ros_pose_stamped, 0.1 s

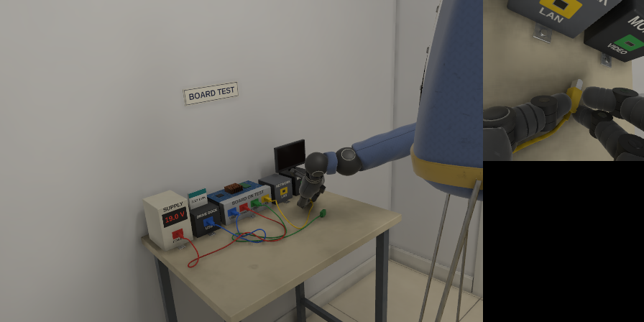R 664 -476 27, 42 -51 -75, -18 -86 48, 5, tips 0 -3 172, 15 27 160, -15 21 181. Base. Camera 53 648 585, 60 -74 -29, -79 -60 -10
pose: {position: {x: 0.6636, y: -0.4765, z: 0.0270}, orientation: {x: 0.934, y: -0.031, z: 0.236, w: 0.267}}
gripper: {position: 0.0049}
thumb: {thumb_x: 0.0000, thumb_y: -0.0031, thumb_z: 0.1725}
index: {index_x: 0.0152, index_y: 0.0271, index_z: 0.1600}
middle: {middle_x: -0.0152, middle_y: 0.0215, middle_z: 0.1810}
base: {forward: 0.0000, left: 0.0000, turn_left: 0.000}

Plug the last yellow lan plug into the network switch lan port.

pose: {position: {x: 0.6642, y: -0.4744, z: 0.0411}, orientation: {x: 0.940, y: -0.038, z: 0.247, w: 0.234}}
gripper: {position: 0.0000}
thumb: {thumb_x: 0.0000, thumb_y: 0.0049, thumb_z: 0.1645}
index: {index_x: 0.0152, index_y: 0.0274, index_z: 0.1602}
middle: {middle_x: -0.0152, middle_y: 0.0037, middle_z: 0.1749}
base: {forward: 0.0001, left: 0.0000, turn_left: 0.000}
